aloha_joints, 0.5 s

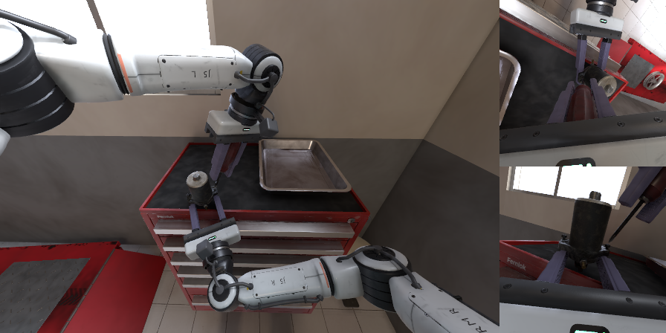R joints 57 3 -102 92 -48 -75 -83, 532 154 34, 91 39 18, 37 -92 11, 55. L joints 119 3 -108 68 -73 103 -83, 515 86 131, 9 37 -93, -65 73 23, 32. Torso joints 361. Camera 158 2 389, 83 2 -56, 2 -100 0
[2.082, 0.061, -1.886, 1.191, -1.271, 1.802, -1.445, 0.25, 0.994, 0.056, -1.772, 1.602, -0.836, -1.303, -1.444, 0.43, 0.361]

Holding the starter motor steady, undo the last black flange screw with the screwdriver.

[2.086, 0.068, -1.884, 1.197, -1.270, 1.800, -2.340, 0.01, 0.997, 0.058, -1.773, 1.605, -0.832, -1.301, -1.450, 0.35, 0.360]
